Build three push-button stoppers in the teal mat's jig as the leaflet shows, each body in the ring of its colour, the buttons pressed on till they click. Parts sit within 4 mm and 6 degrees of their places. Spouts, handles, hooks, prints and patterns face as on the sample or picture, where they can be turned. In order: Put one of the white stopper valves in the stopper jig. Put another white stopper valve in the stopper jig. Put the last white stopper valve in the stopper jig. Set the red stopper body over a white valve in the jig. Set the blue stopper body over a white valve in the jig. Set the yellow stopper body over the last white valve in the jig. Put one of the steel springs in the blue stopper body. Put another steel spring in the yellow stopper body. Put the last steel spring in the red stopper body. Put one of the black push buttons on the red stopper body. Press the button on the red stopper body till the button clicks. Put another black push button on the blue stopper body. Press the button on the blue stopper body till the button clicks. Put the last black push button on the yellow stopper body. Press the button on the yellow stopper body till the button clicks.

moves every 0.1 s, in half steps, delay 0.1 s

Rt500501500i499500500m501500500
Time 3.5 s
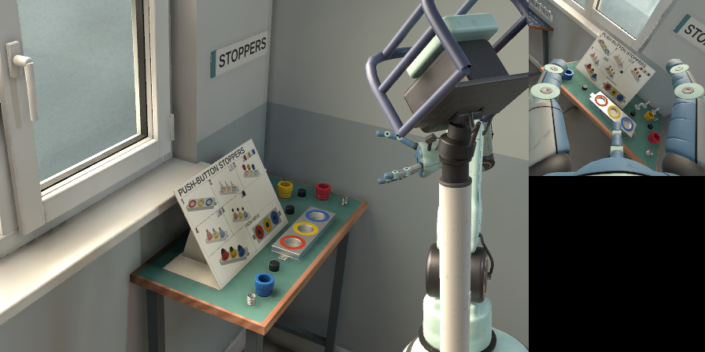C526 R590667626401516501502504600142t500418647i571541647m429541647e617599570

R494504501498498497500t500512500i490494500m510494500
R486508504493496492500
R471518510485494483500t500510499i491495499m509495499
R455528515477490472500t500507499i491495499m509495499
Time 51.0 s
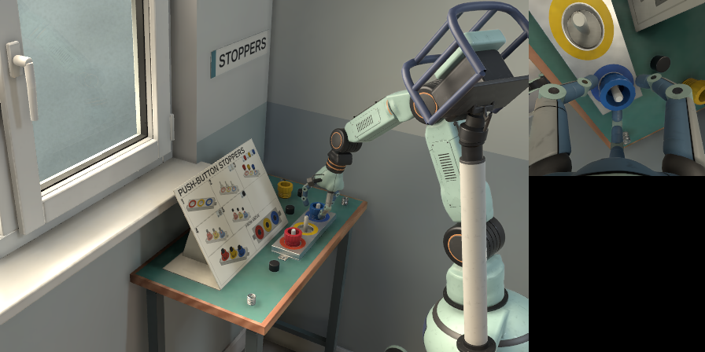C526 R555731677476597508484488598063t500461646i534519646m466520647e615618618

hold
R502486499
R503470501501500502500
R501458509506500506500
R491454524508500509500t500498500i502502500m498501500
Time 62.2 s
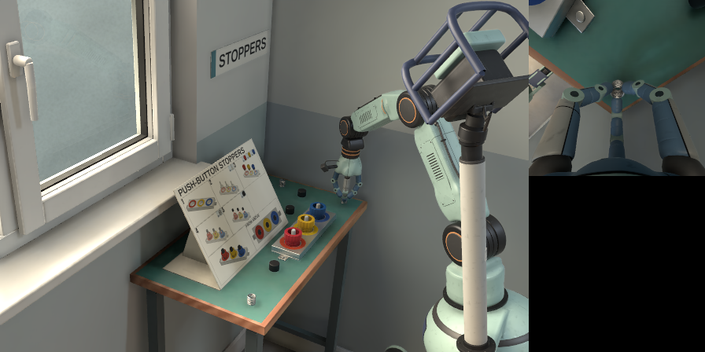C526 R580735708498600503517497599017t500485646i515509646m485508646e612629639

R469458455535500524500
R458454437531500526500
R451456429522500522500
R444458424503500510500
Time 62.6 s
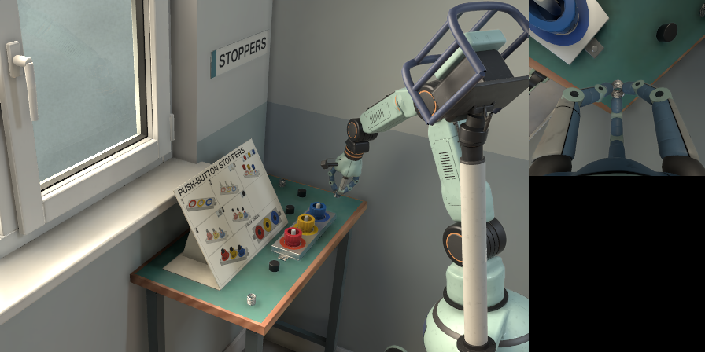C526 R572725698482595525519478596017t500485646i515509646m485508646e618618622

R440462426484498496500
R441468431471498482500
R447478438466500474500
R460490456470500473500
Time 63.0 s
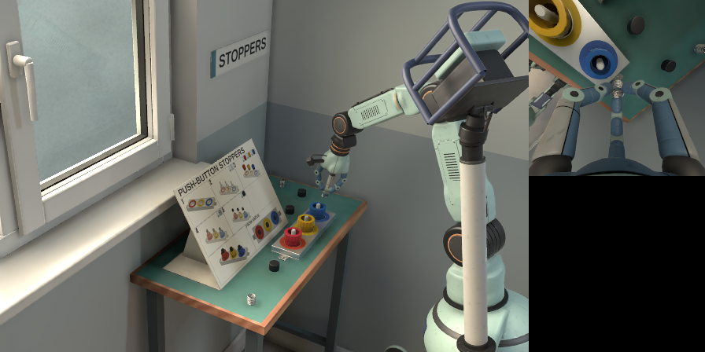C526 R560718682488598514518489598017t500485646i515509646m485508646e619615615

R475502473478500478500
R487510487
R496510498495500496500
hold
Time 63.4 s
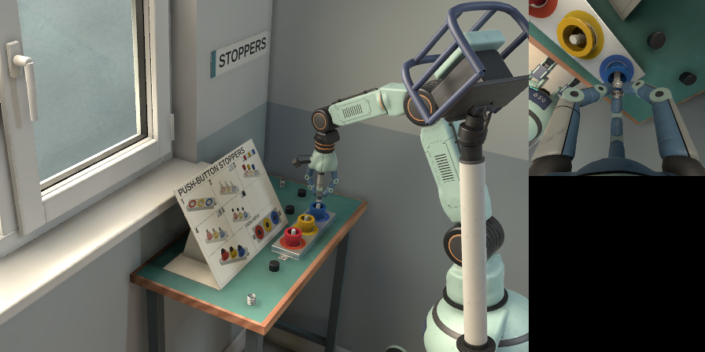C526 R555718676500600501517499599017t500485646i515509646m485508646e612620620

R501502502
hold
hold
R499504498
R496508498501500502500
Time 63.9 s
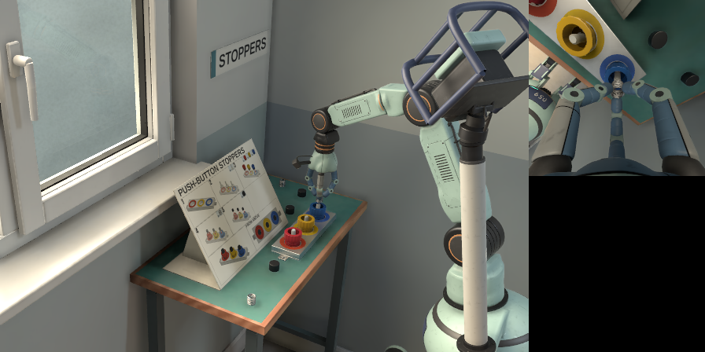C526 R555719676500600500517500599017t500485646i515509646m485508646e611620620

R496512498
R500518500
R500522500
R500522500
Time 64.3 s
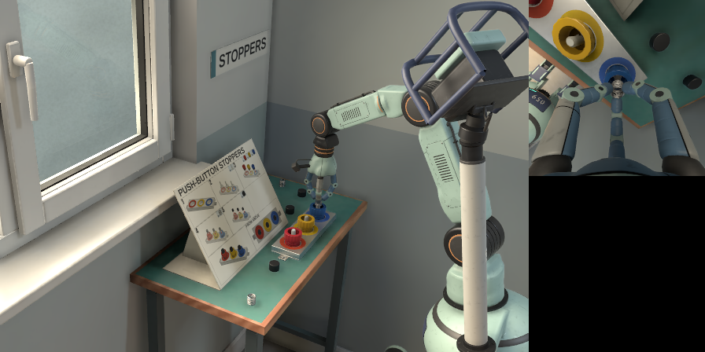C526 R555722676500600500517500599017t500485646i515509646m485508646e610621621

R500518500
R500512500t500506498i493496497m508495496
R500506500t500502499i497499499m503498499
Rt500499500i501501500m499501500
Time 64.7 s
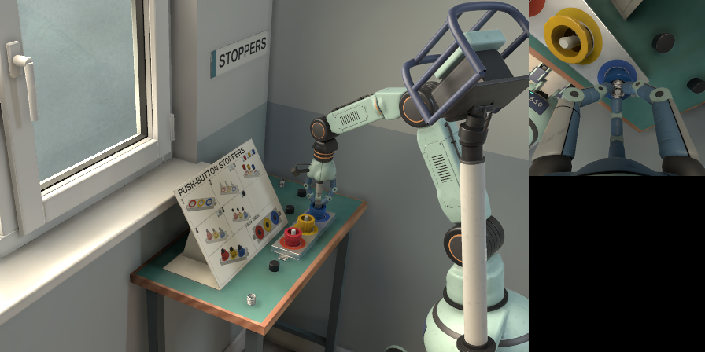C526 R555726676500600500517500599018t500484646i515509646m485508646e609622622

Rt500497500i503502500m497502500
Rt500495500i504502500m496502500
hold
Rt500496500m497502500
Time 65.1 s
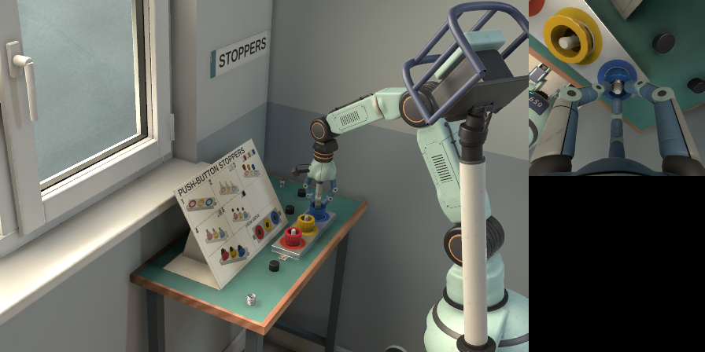C526 R555726676500600500517500599025t500480646i518511646m482510647e609622622

hold
Rt500498500
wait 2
R498488504506500506500
R495478512513502513500
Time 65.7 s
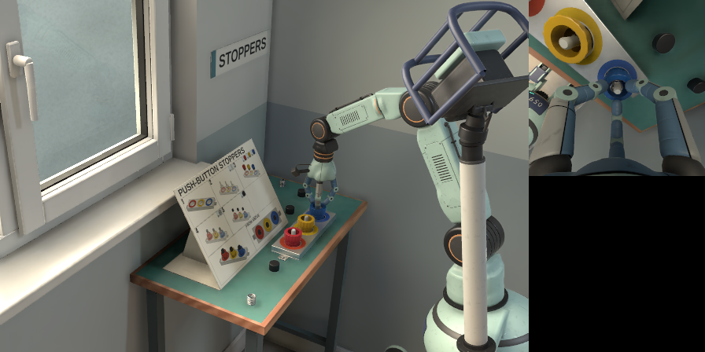C526 R555726676500600500517500599030t500477646i520511646m480512647e609622622

R489480532521504525500
R479488552530504531500t500497500i503502500m498501500
R471496568534506534500
R464504581534508534500t500498500i502501500
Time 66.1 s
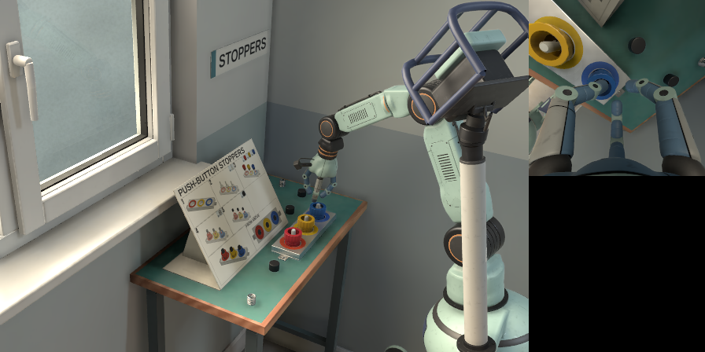C526 R552722683484597516520487597032t500476646i520512646m479512647e614618618

R462510590525508527500
R459512592517506518500
R458512594506506506500
R458512594496508498500
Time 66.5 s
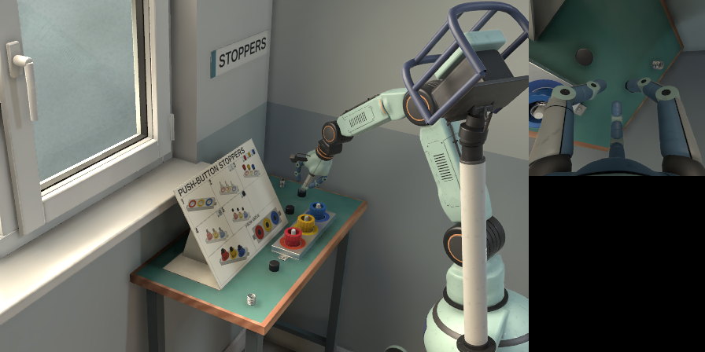C526 R543723703468588535529474592036t500474646i522513646m478513647e611622624

R456514595487508489500
R457516593481508483500
R463518582481506483500
R467518570482506485500
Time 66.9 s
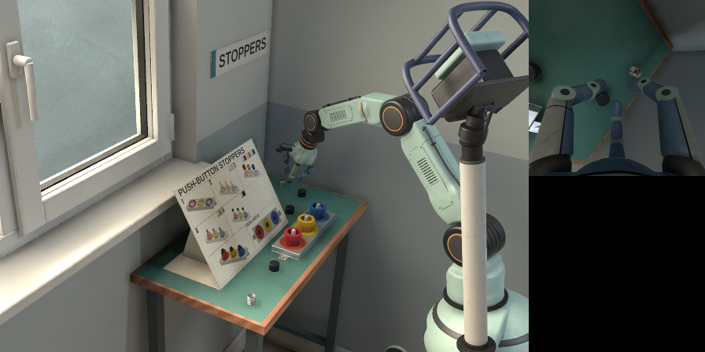C526 R534726723476593528533481592036t500474646i522513646m478513647e600638641

R476516549487504489500
R483516531491502493500
R490510515
R497508506
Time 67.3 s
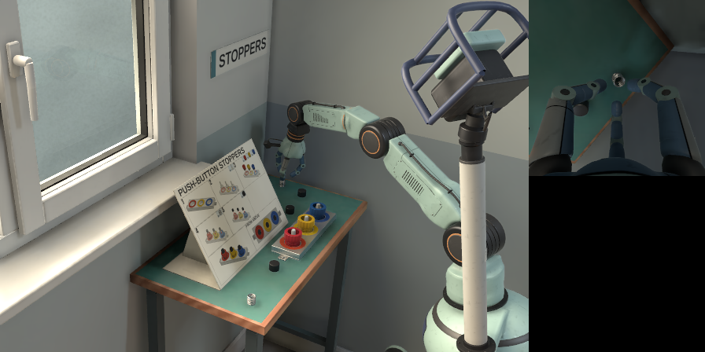C526 R530730734486597517534489593036t500474646i522513646m478513647e592661655

hold
hold
hold
R497510502
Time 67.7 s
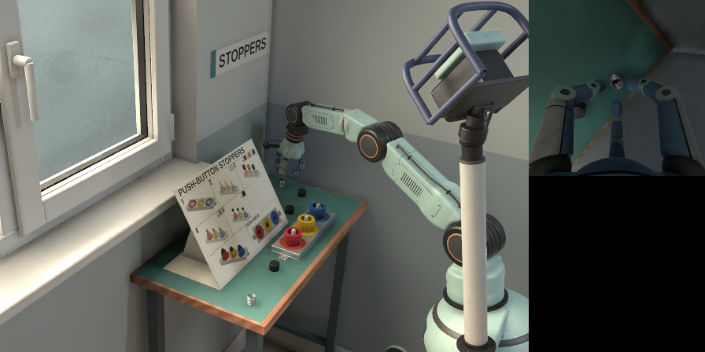C526 R529732735486597517535488593036t500474646i522513646m478513647e592663656

R493520504
R493524504
R495526503t500505500i496498500m504498500
R498518504500502500500
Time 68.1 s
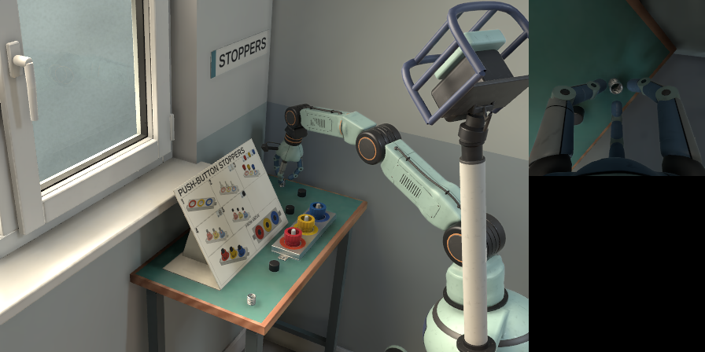C526 R528735736486597517535488593036t500474646i522513646m478513647e591666657

R498510504t500505500i496498500m504498500
Rt500505500i496497500m505497500
Rt500505500i496497500
Rt500505500i496497500m505497500
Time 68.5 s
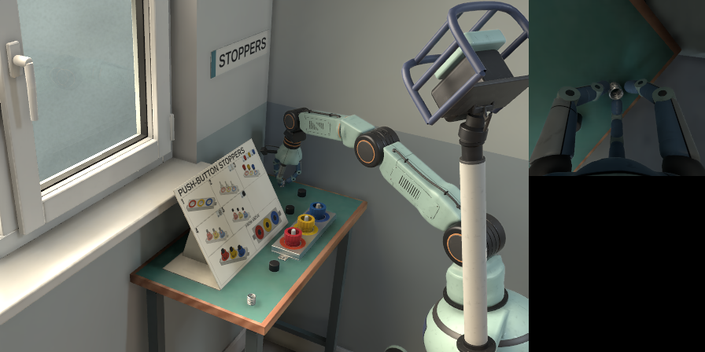C526 R528738736486597517535488593025t500480647i518510647m482510647e591668658

Rt500505500i495498500m505497500
Rt500502499i496498498m504498498
Rt500505497i492496495m508495495
R502498499t500508495i488493493m511493493
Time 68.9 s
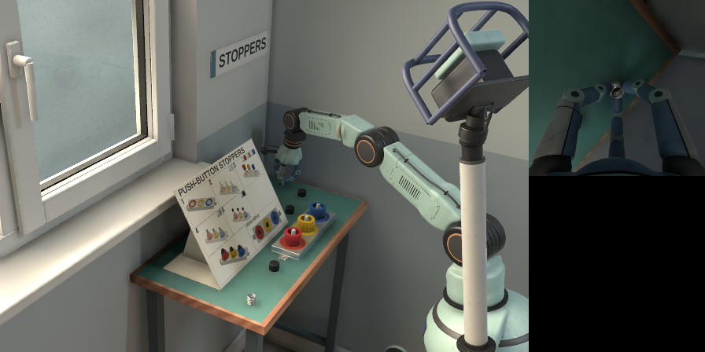C526 R528738736486597518535488593019t500484647i516509648m485509648e591668658

R501486495502498503500i489494494
R505472488506494506500
R509464464510492508500
R514464441514492512500
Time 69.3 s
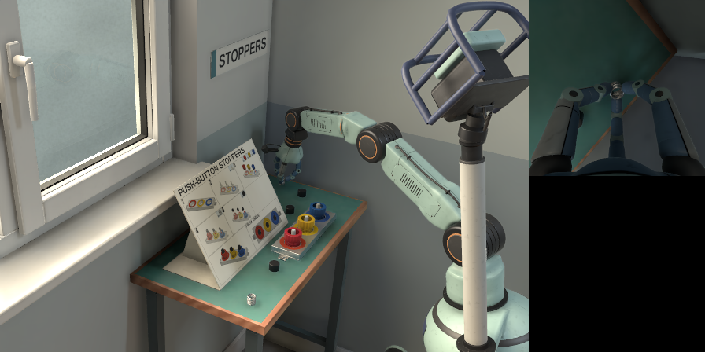C526 R528735735483597519534487593018t500484646i515508646m486508646e592662655

R519468417518490515500
R524472402519488517500
R527478396515488514500
R528480393512488509500
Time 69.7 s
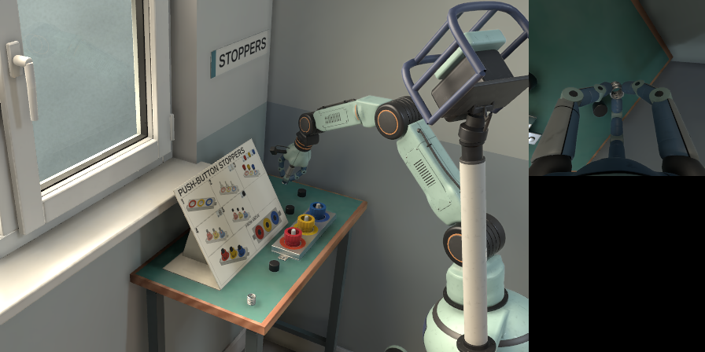C526 R531727719471591530528478593018t500484646i515508646m486508646e600635638

R526482394506488506500
R526482394501488502500
R525482397495488496500
R524482398492488491500
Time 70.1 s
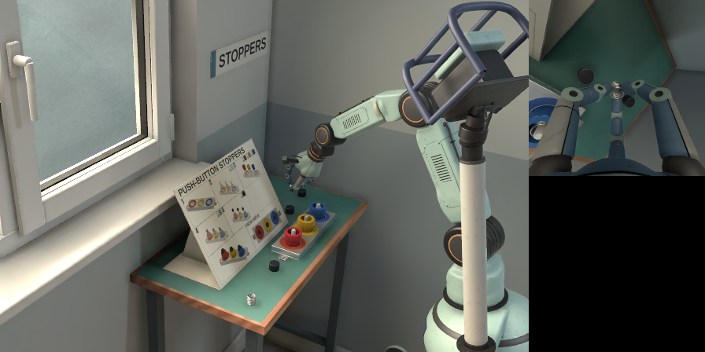C526 R536722695463587534521473594018t500484646i515508646m486508646e610621621

R522482399486488485500
R522482399482488478500
R519486403480488474500
R518492413480488474500
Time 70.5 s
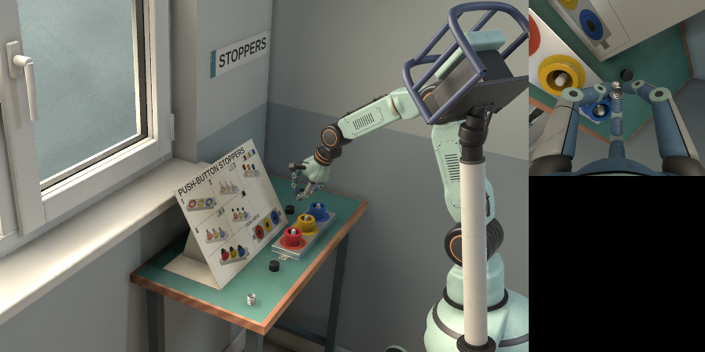C526 R541718672469592523510479597018t500484646i515508646m486508646e618615611

R514500434485490479500
R509508455488494484500
R503512477492498491500
R501512495
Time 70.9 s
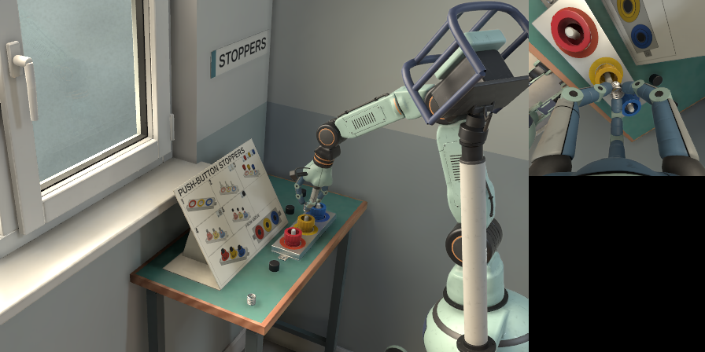C526 R545718657482598511501489599018t500484646i515508646m486508646e620614608

hold
hold
R498500501
hold
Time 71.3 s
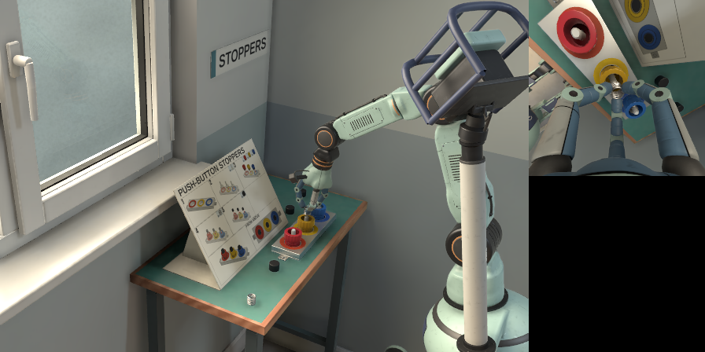C526 R545719656483598510501490600018t500484646i515508646m486508646e619614609

hold
R500502500
R500506500499500498500
R500512500
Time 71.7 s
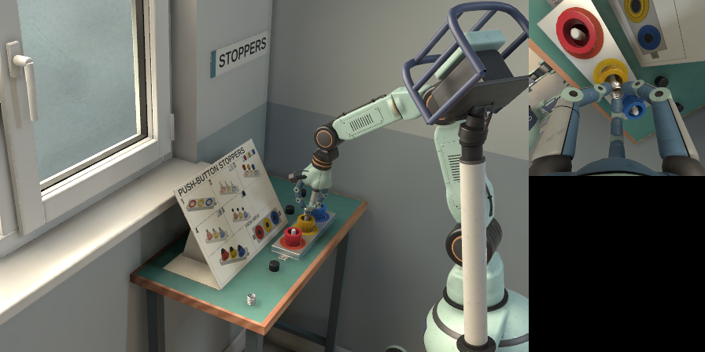C526 R545720656483598510501490600018t500484646i515508646m486508646e618614609

R498514501
R500516500
R500518500
R500516500
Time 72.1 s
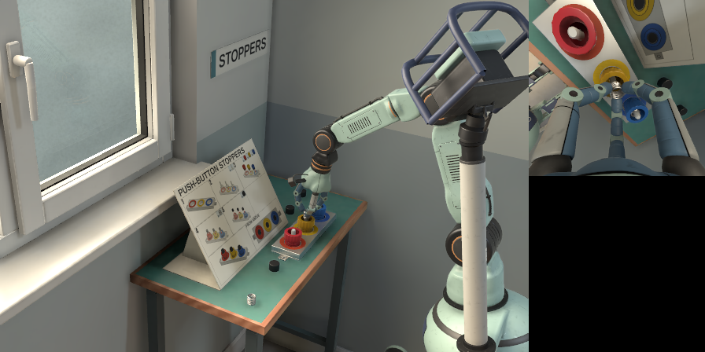C526 R545723656484598509501491600018t500484646i515508646m486508646e617615610

R500510500t500506497i492496496m508495495
R500504500t500502499i497498499m503498499
R500502500t500499500i501500500m499500500
Rt500497500i503502500m498502500
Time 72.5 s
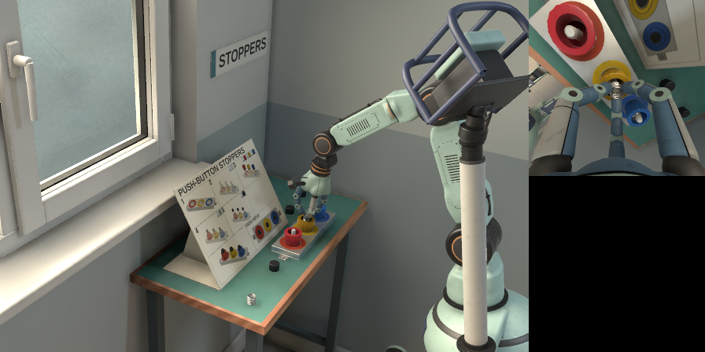C526 R544725656484598509501491600019t500483646i516508646m485508647e616615611

Rt500495500i504503500m496502500
Ri503502500m497502500
Rm497502500
hold
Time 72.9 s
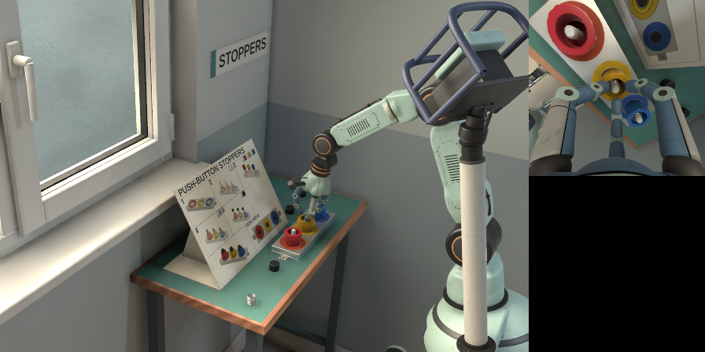C526 R544725656484598509501491600028t500478646i519511646m481511647e616615611

Rt500499500i501501500
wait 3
R498488492502498503500
R496476481503498505500
R487478459505496509500
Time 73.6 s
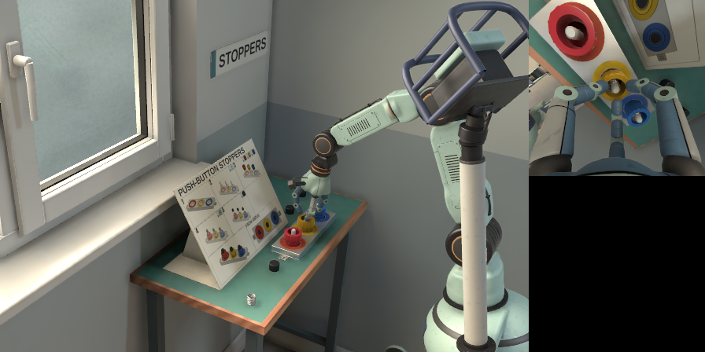C526 R544724656483598510500490599030t500477646i520512646m480511646e617615610

R476486435508492514500t500497500i502501500m497501500
R467494417508490518500
R461500407508488521500m498501500
R458504402505488520500
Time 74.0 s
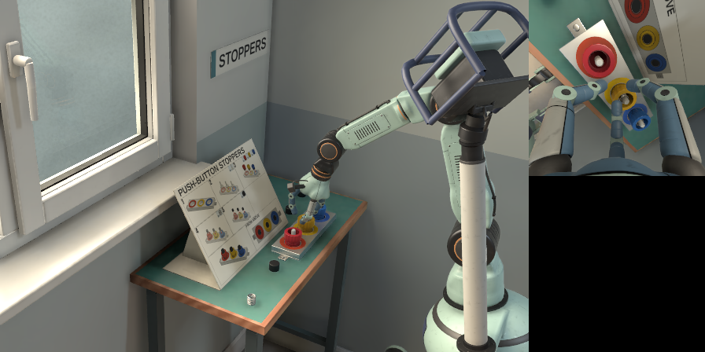C526 R539720643473595514496484599034t500475646i522512646m479512646e622612605

R457508400501488518500
R458510402499488514500
R458510402496488509500
R457510403494488501500
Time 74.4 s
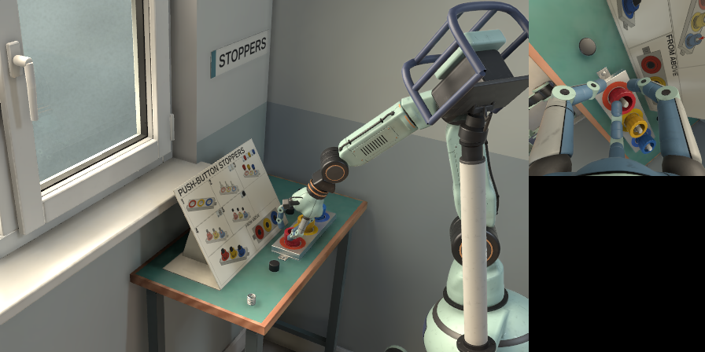C526 R529722621459590514490480597035t500474646i522513646m478512646e623612603

R457508403492488495500
R454508402491488489500
R455508404492488482500
R454510402494486474500
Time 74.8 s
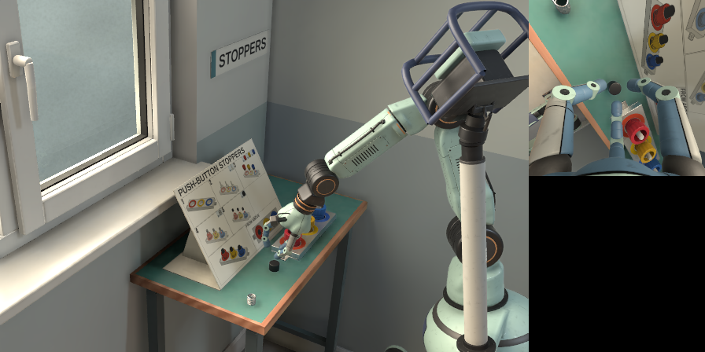C526 R519723599461592506481485597035t500474646i522513646m478512646e614615601

R454512402495488468500
R455514408498490464500
R461516421498490464500
R471518443499492470500
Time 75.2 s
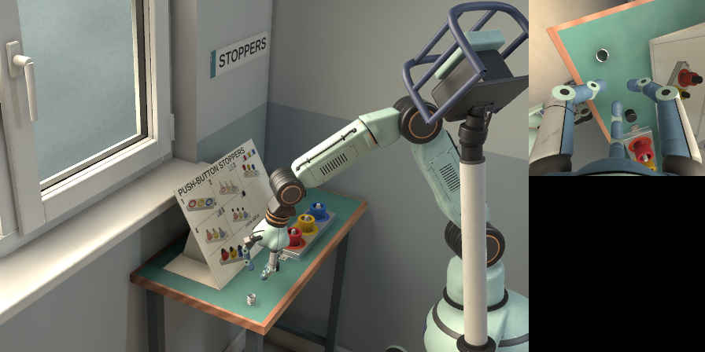C526 R509726578484599501470494595035t500474646i522513646m478513646e595624594

R484520465501496481500
R493516483499498491500
R498510497
R498506501500500500500
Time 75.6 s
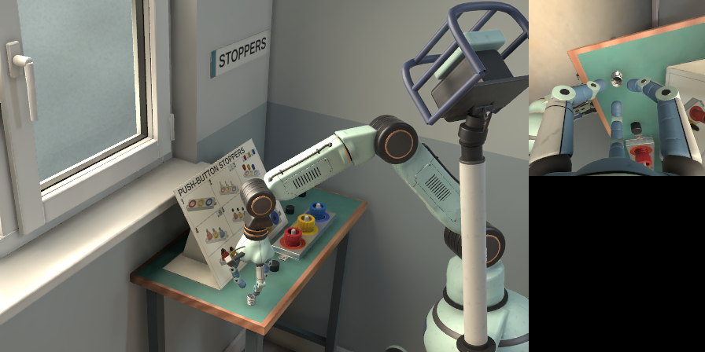C526 R506730569500600500466500594035t500474646i522513646m478513646e583633589

hold
R500500500
hold
hold
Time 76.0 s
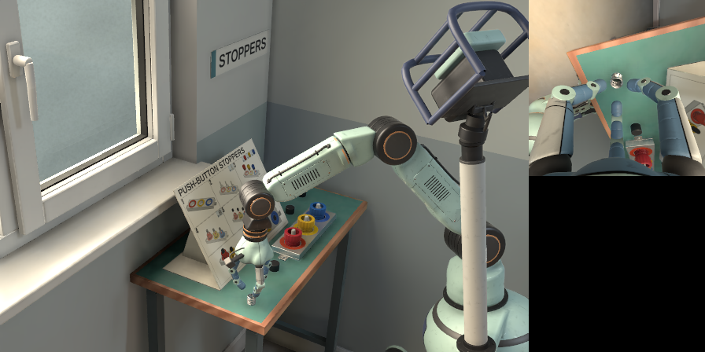C526 R505731569500600500466500594035t500474646i522513646m478513646e583634589

hold
R499510498
R499520498
R499526498
R499524498t500504500i496498500m504498500
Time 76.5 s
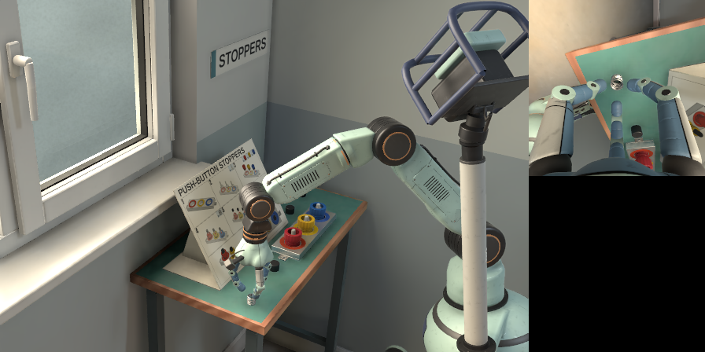C526 R505734569500600500466500594035t500474646i522513646m478513646e582635588

R500518500
R500510500t500504500i496498500m504498500
R500504500t500504500i496498500m504498500
R500502500t500504500i496498500m504498500
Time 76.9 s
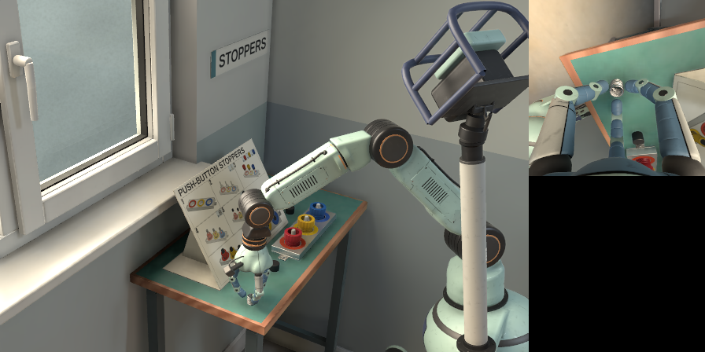C526 R505737569500600500466500594028t500478646i519511647m481511647e581636588

Rt500504500i496498500m504498500
Rt500504500i496497500m504497500
Rt500499500i499499500m501499500
Rt500502498i495497497m505497497
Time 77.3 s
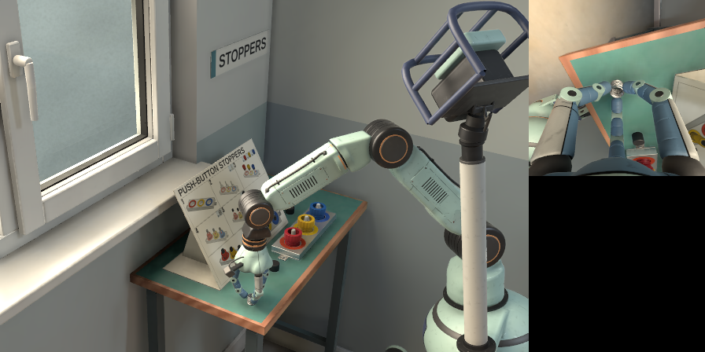C526 R505737569500600500466500594020t500482647i516509647m485509647e581636588

R500498500t500506497i491495495m509495495
R501486502499500505500t500509496i489494494m511494494
R504474507497500511500i490495495m510495495
R513466527496500521500
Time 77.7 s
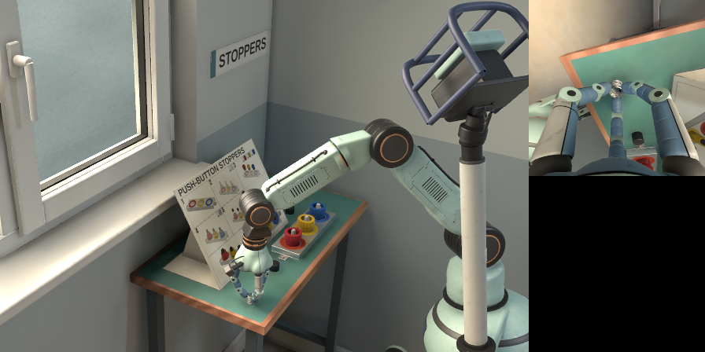C526 R505736569498600500466500594018t500482646i514508646m486508646e582635589

R524464549498500532500
R533466569499500538500m509494495
R537470583500500539500
R540474588503500533500
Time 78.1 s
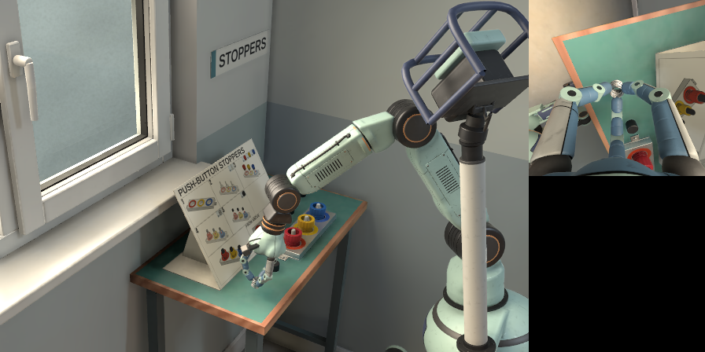C526 R509729579477597498466494594017t500483646i514508646m486508646e597623595

R539476591505500525500
R538478589508502514500
R537480590509502504500
R537478590509502492500
